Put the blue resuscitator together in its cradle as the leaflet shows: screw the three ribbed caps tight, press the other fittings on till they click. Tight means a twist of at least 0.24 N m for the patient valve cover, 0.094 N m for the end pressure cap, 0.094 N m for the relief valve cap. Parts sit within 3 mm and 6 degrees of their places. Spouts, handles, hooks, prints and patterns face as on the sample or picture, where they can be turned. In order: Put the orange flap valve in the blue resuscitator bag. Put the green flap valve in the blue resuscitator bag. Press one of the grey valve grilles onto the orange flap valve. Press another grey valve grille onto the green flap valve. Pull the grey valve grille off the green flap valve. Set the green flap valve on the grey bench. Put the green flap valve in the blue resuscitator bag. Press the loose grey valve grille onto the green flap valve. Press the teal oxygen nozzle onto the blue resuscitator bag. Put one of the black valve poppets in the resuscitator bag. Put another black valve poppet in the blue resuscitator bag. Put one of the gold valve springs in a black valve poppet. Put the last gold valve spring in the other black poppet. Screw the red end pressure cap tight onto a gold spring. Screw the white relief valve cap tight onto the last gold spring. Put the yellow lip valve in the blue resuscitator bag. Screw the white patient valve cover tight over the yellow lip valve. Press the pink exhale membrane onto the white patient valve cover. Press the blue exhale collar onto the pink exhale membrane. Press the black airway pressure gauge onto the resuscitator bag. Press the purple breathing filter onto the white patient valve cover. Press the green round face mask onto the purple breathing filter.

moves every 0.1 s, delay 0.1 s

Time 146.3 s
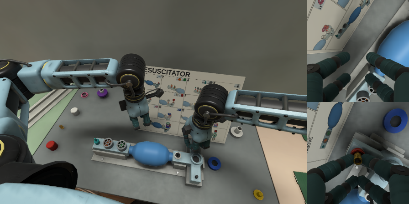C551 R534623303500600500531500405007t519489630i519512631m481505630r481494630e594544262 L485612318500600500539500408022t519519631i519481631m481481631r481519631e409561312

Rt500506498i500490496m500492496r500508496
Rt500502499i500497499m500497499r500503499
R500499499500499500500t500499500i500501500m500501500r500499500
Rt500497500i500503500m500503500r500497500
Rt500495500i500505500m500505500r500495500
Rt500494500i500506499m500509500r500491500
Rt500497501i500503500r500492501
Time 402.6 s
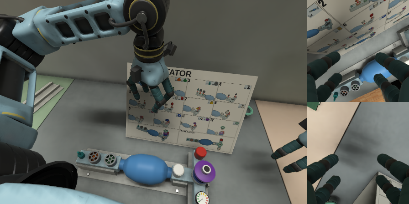C551 R591599280499600499407499464055t519465631i519536631m481536631r481464631e621538209 L496577313500600499575499433049t518532631i519467631m481467631r481533631e422541317

hold
hold
hold
hold
hold
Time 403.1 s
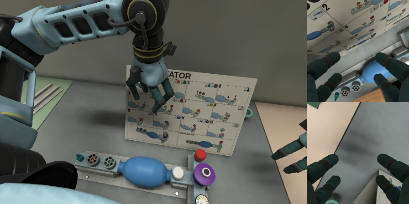C551 R591598281499600500407499464055t519465631i519536631m481536631r481464631e622538211 L496576313500600500575500433049t518532631i519467631m481467631r481533631e423541320

hold
hold
hold
hold
hold
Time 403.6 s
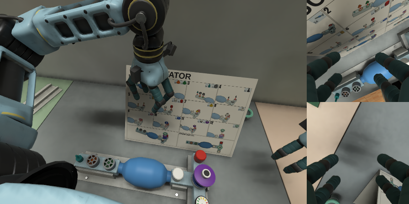C551 R591598280499600500407499464055t519465631i519536631m481536631r481464631e622538211 L496576313500600500575500433049t518532631i519467631m481467631r481533631e423541319

R500500504500497500500
R500501510500493500500
R500502523500487500500
R501504534500482500500
R502506545501479500500
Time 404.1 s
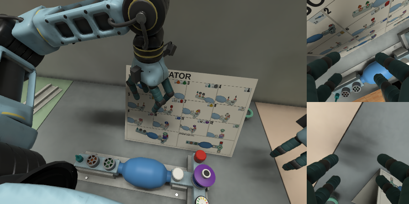C551 R591599284499600499409499458055t519465631i519536631m481536631r481464631e621537214 L496576313500600500575500433049t518532631i519467631m481468631r481533631e423541319

R502507551501478500500
R502508554501477499500
R502508554501477499500
R502509555502477499500
R502510555502477500500
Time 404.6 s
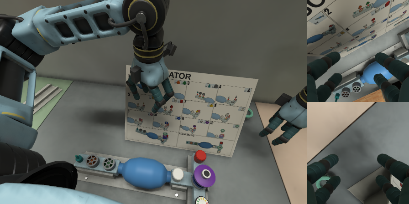C551 R592602305499600498428498431055t519465631i519536631m481536631r481464631e616537233 L496576313500600500575500433049t518532631i519467631m481467631r481533631e423541319

R502512554502477500500
R502514553502477500500
R502516547502477499500
R501518538502478499500
R501516525502483499500
